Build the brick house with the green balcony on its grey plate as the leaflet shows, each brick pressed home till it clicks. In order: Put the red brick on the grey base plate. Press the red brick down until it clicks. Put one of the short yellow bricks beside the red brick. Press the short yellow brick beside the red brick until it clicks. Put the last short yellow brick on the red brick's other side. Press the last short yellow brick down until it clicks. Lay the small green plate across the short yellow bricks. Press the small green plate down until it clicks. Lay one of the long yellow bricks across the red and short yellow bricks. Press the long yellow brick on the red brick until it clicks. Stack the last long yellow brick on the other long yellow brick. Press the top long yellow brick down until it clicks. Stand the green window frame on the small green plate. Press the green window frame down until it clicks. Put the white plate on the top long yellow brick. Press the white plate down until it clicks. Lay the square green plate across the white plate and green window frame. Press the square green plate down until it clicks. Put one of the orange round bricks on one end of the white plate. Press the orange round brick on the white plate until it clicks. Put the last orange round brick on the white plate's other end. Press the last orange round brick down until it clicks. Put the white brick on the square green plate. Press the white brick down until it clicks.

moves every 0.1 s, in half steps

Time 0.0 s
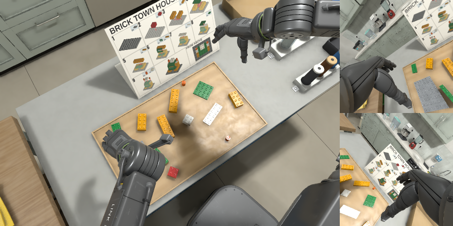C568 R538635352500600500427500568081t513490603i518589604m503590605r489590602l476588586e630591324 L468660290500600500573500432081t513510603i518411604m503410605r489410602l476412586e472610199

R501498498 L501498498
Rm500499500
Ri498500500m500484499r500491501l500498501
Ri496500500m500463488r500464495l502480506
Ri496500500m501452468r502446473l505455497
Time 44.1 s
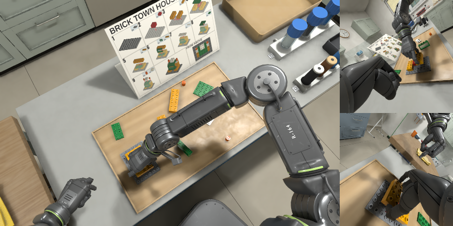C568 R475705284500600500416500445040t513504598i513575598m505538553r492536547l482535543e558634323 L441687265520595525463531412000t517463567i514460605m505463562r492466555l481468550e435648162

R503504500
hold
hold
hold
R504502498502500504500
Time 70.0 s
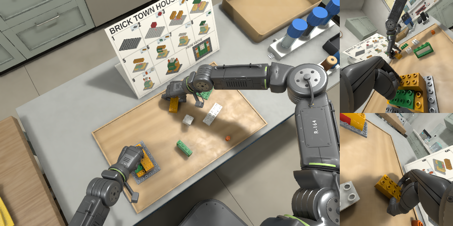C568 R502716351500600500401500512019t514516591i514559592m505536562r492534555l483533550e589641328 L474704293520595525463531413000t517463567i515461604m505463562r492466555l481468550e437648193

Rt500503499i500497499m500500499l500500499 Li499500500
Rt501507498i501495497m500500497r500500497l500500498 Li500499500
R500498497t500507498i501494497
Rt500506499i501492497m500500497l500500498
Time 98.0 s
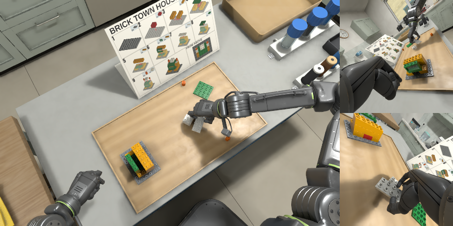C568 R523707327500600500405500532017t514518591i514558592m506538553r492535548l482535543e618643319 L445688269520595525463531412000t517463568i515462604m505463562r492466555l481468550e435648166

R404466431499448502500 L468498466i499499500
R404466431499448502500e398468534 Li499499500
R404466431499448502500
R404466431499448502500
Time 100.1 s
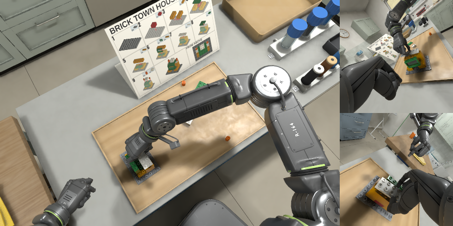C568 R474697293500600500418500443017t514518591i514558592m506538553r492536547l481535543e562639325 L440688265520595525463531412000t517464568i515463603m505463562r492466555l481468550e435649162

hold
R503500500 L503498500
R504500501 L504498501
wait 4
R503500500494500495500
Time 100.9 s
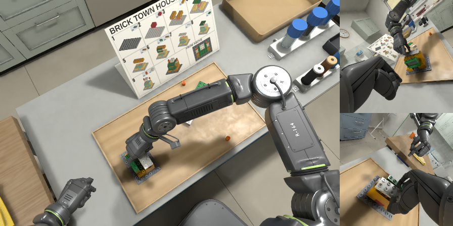C568 R474697293500600500418500443017t514518591i514558592m506538553r492536547l481535543e563639325 L440688265520595525463531412000t517464568i515463603m505463562r492466555l481468550e435648162

R503500500488500489500
R501502498482498484500
R501502498480498483500
R501508498485498486500
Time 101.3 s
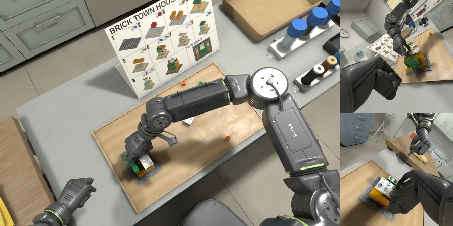C568 R474697293507599492418501442017t514518591i514558592m506538553r492536547l481535543e561641324 L440688265520595525463531412000t517464568i515463603m505463562r492466555l481468550e435648162

R503510500
R503512500
R503510500
hold
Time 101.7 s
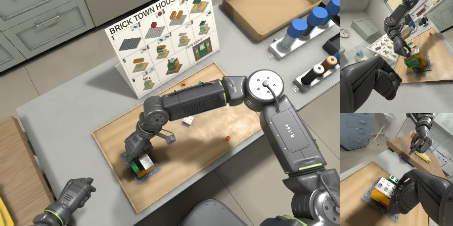C568 R474699293511599488419502442017t514518591i514558592m506538553r492536547l481535543e559643324 L440688265520595525463531412000t517464568i515463603m505463562r492466555l481468550e435648162

R503504500
R501504498t499508496
R501504498
R501504498
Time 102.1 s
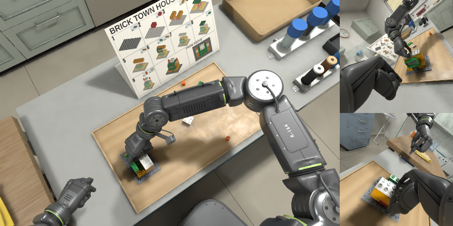C568 R474700293511599488419502442017t514519591i514558592m506538553r492536547l481535543e559643324 L440688265520595525463531412000t517464568i515463603m505463562r492466555l481468550e435648162

R503504500
hold
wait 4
Rt500503499i501495499
R503500500t500500501i500499500
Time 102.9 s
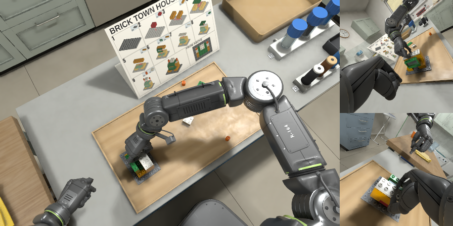C568 R474700293510599488419502442017t514519591i514558592m506538553r492536547l481535543e559644324 L440688265520595525463531412000t517464568i515463603m505463562r492466555l481468550e435648162

R503498500t500499500i500501500
R503496500t500498500i500502500e494494498 L506500502
R503494500t500497500i500503500 L524500518e497490518
R503486500t499496500i499504500 L547502537
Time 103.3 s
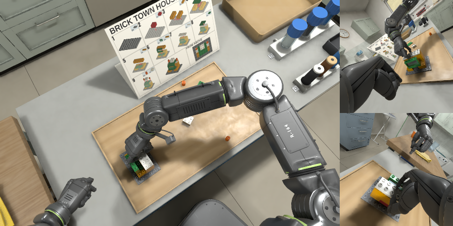C568 R474700293511599488419502442019t514517591i515560592m506538553r492536547l481535543e559643324 L441688266520595525463531412000t517464568i515463603m505463562r492466555l481468550e435648163

R508472506502504501500i499505500m500499503r500500501l500499503 L573502559
R518458519503510500500t500499499i499503499m500500505r500498505 L591502575
R538462546504522498500t499496499i499505499m500500505r500499504l500499503e549466511 L603502582
R559476574505532496500m500500505l501499504 L608504586
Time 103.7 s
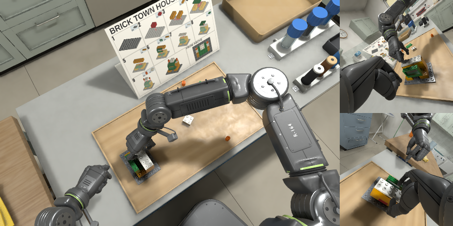C568 R475696294510599489417502444024t513515591i513564592m506537556r492535550l481534545e563640325 L451688275520595525463531412000t517464568i515463603m505463562r492466555l481468550e434646172

R577494595505542496500m500499504r500500502 L608506586
R584506605506544495500t500499500m500499504l500500502 L605512583e512472601
R586514606508546496500r500500502l500500501 L586518569
R586516606508546496500r500500502l500500501 L563526549
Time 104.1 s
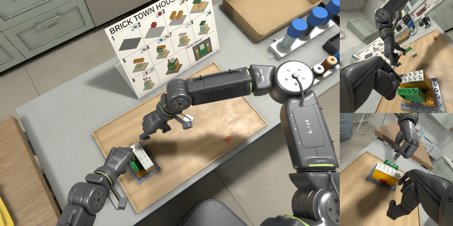C568 R488695311510599490406506466028t512511590i513568591m506536562r492534553l482534548e578637327 L469690290520595524463530412000t517464568i515463603m505463562r492466555l481468550e436642188

R586518606508546496500 L535528526
R584516605508546496500r500500502 L517522510
R584516605509546494500e576500492 L506514502
R584516605509546494500r500499501e570500490
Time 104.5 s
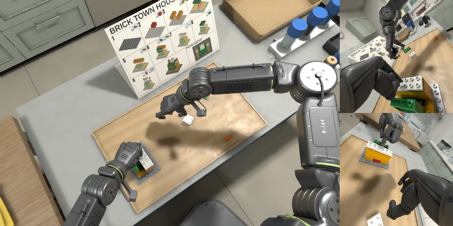C568 R501698329510599491401509491028t512511590i513568591m506536562r492534555l482534549e592638327 L474694293520595525463531412000t517464568i515463603m505463562r492466555l481468550e437642193

R586516606508546496500l500499501e567500487
R586516606508546496500
R586516606508548496500 L501498496500498500500
R586516606508548496500
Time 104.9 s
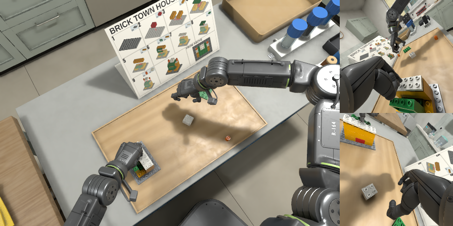C568 R513701344509599492402510514028t512511590i513568591m506536562r492533555l482533550e603639325 L474695294520595525463531412000t517464568i515463603m505463562r492466555l481468550e437643193

R584520605510546497500
R579526599510544497500
R561534575507536498500
R540538550506526499500
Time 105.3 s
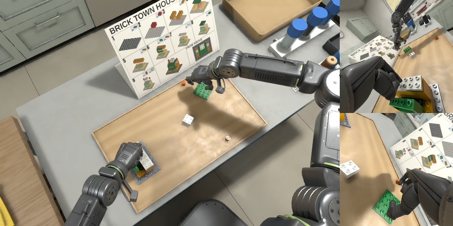C568 R527705362509599494409511541028t512511590i513568591m506536562r492533555l482533550e609641323 L474694293520595525464531412000t517464568i515463603m505463562r492466555l481468550e437642193

R519534524
R508524509
R503514500
hold
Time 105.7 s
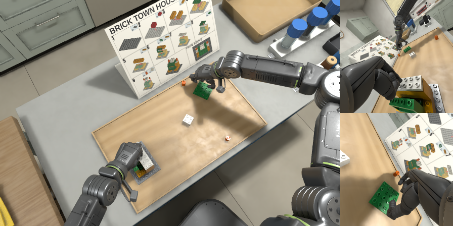C568 R530710365509599495412510546028t512511590i513568591m506536562r492533555l482533550e609642323 L474694293520595525464531412000t517464568i515463603m505463562r492466555l481468550e437642193

hold
hold
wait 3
R498496496
R496496495 L499498494
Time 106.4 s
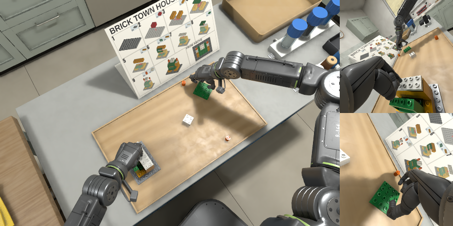C568 R529710365509599495412510546028t512511590i513568591m506536562r492533555l482533550e609642323 L474694293520595525463531412000t517464568i515463603m505463562r492466555l481468550e437642193

hold
hold
L500500497
hold
hold
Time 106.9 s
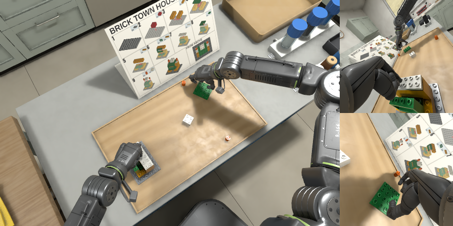C568 R529710365509599495412510546028t512511590i513568591m506536562r492533555l482533550e609642323 L473695293520595525464531412000t517464568i515463603m505463562r492466555l481468550e437642192

L501508498
L501518496
L499528494
R500500497 L498534493
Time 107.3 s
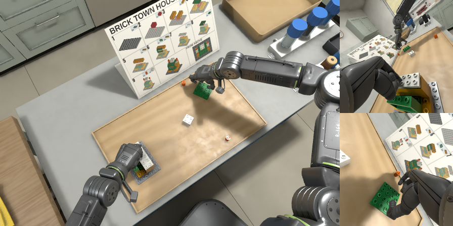C568 R529710365509599495412510546028t512511590i513568591m506536562r492533555l482533550e609642323 L473697293520595525464531412000t517464568i515463603m505463562r492466555l481468550e437644193

R500512497 L498536493
R500526497 L499542492
R498536499e485506504 L498546493i499499500e502522507
R499538502e488506503 L498544493497502500500i499499500e502518507
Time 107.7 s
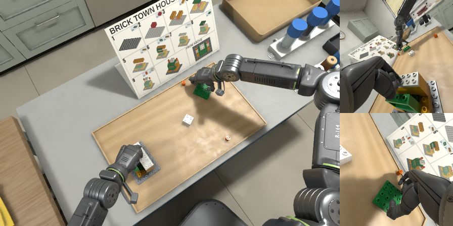C568 R529714364509600495412510546028t512511590i513568591m506536562r492533555l482533550e608643324 L473698293520594527464533413000t517464568i515462604m505463562r492466555l481468550e437646192

R499530502e488502503 L498532496i499496501
R497522500t501502500i501497500e493502502 L498522499i499498501
Rt501505500i501495500 L500512503
R496506502 L500502503i499498501
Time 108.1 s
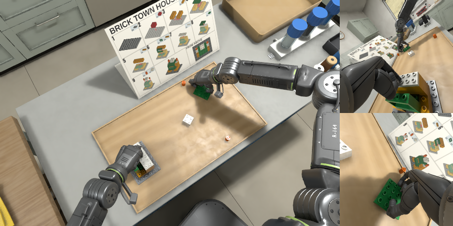C568 R529717365509599495412510546025t513513590i514565591m506536562r492533555l482533550e606643324 L473698292520594526463532413000t517463568i514460604m505463562r492466555l481468550e437646192

Ri500495500 L500490503i499497501
Rt500501500i500499500 L502482501
Rt500505500i500496499m500500498r500501498l501500498 L502480501
R501502498500500500500t500509499i501493498m500500497r500500497 Li500501500
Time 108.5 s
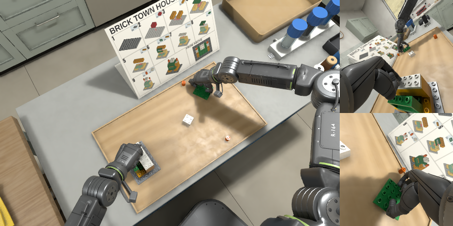C568 R529717365509599495412510546024t513513590i514563591m506537561r492534554l482533549e607643324 L473696293520595525463531412000t517463568i514457605m505463562r492466555l481468550e437644193

hold
Rt500510498i501492497m500500497r500500498l501500498 L501496498
Ri501491497m500500497r500500498
Rr500500498l501500498 Li500501500
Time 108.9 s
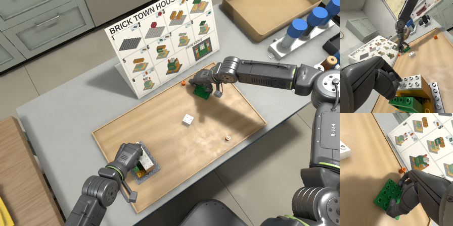C568 R529717365509599495412510546024t513514591i514563591m506537558r492534552l483533547e607643324 L473695293520595525463531412000t517463568i514459605m505463562r492466555l481468550e437643193

Rm500500497r500500498l500500498
hold
Rm500500497r500500498l500500498
hold
R501496496 L493490492
R501484496m500501499r500501498l500501499 L480472480
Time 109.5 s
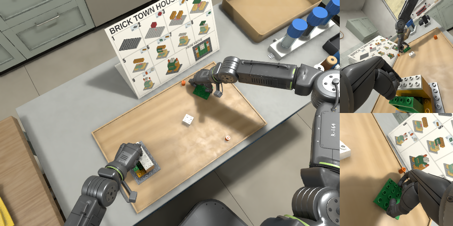C568 R529717365509599495412510546023t513514591i513563591m506537554r492533549l482533544e607643324 L473695293520595525463531412000t517463568i515461604m505463562r492466555l481468550e437643192

R490470483500494500500 L457462461
R475456464500486500500t500508498i501492498m500501499 L432464437
R454452438500474500500t500505499i501495499r499501499l500501499 L413474420e487516410
R435456417502466501500t500504499i501496499l500501500 L400484410
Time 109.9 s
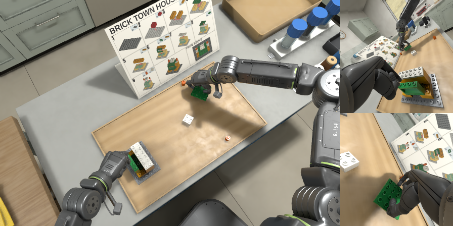C568 R525711360510599496408510539024t513514591i514563592m506538553r492535547l482534543e607642324 L462690284519595525463531412000t517463568i515461604m505463562r492466555l481468550e435644182

R423460403500460503500m500500501r499501500 L395488410
R419464395499458502500r500501501e460482510 L395490410
R417466393499456502500i500495499e446478512 L405492417
R416466392500456500500m500500501l500500501 L419494427
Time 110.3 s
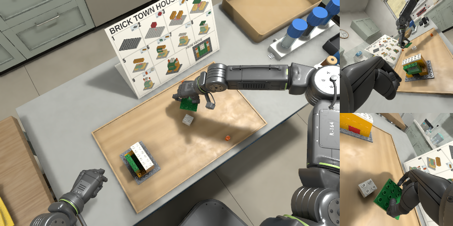C568 R512706344509600498402510517024t513514591i514563592m506538554r492535548l482535544e602640325 L446688270520595525463531413000t517463568i515461604m505463562r492466555l481468550e435647167

R416466392500456500500m500499502r500500501 L442494447
R418466392500456500500 L467498468
R418466392499456502500
R418468392499456502500
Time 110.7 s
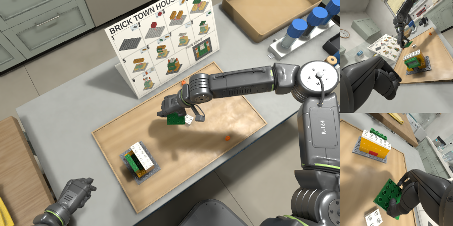C568 R498700327510600501401510493023t513514591i513563592m506537555r492535549l482535544e591637327 L440688265520595525463531413000t517463568i515461604m505463562r492466555l481468550e435648162

R417468393499456502500m500500499e412482501
R417468391500456500500
R416466392500456500500r500500499
R416466392500458500500
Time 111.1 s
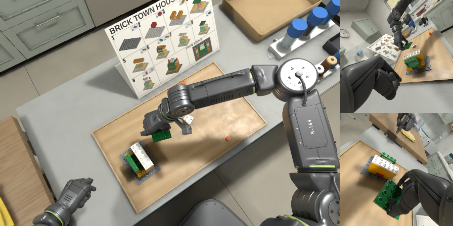C568 R485695310509599504405510469023t513514591i513563592m506537555r492535549l482535544e577634327 L440688265520595525463531412000t517463568i515461604m505463562r492466555l481468550e435648162

R417468393500458500500e393492480
R418470392500458500500e390492473 L503498500
R427482401500460500500e395498470
R441498419500466500500
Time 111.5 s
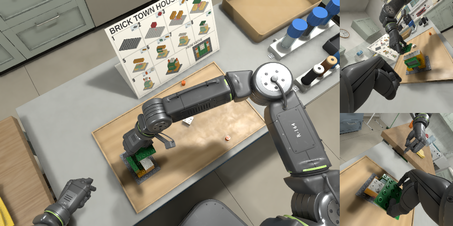C568 R473692296509599506413511451023t513514591i513563592m506537555r492535548l482535544e560632323 L440688265520595525463531412000t517463568i515461604m505463562r492466555l481468550e435648162

R459514445500476500500
R480520470
R494520488
R501514496
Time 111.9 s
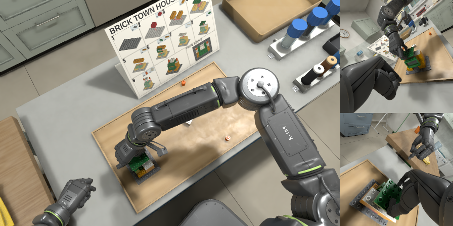C568 R468694289509599506419511442023t513514591i513563592m506537555r492535548l482535544e552635321 L440688265520595525463531412000t517463568i515461604m505463562r492466555l481468550e435648162

R503508500
R503504500
hold
R503502500
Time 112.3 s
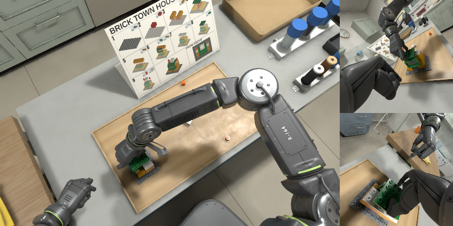C568 R468695289509599506419511442023t513514591i513563592m506537555r492535548l482535544e552635321 L440688265520595525463531412000t517463568i515461604m505463562r492466555l481468550e435648162

hold
hold
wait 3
R504498501
L503498502
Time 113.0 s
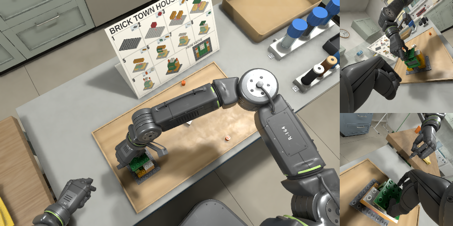C568 R468696289509599506419511442023t513514591i513563592m506537555r492535548l482535544e552635321 L440688265520595525463531412000t517463568i515461604m505463562r492466555l481468550e435648162

hold
R504500501
hold
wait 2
R503500500496498505500
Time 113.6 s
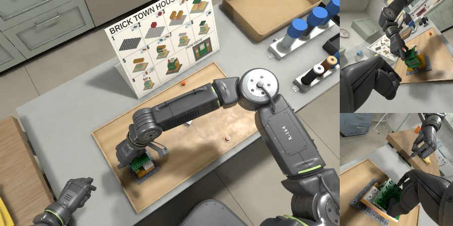C568 R468696289509599506419511442023t513514591i513563592m506537555r492535548l482535544e553635321 L440688265520595525463531412000t517463568i515461604m505463562r492466555l481468550e435648162

R506502499496496509500
R506506499
R506510499
R503512500
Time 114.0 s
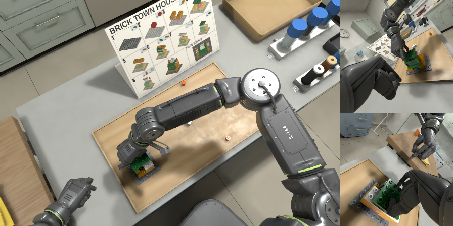C568 R469696289505600505420507441023t513514591i513563592m506537555r492535548l482535544e554637322 L440688265520595525463531412000t517463568i515461604m505463562r492466555l481468550e435648162

R503512500
R503508500
R503506500
R503504500
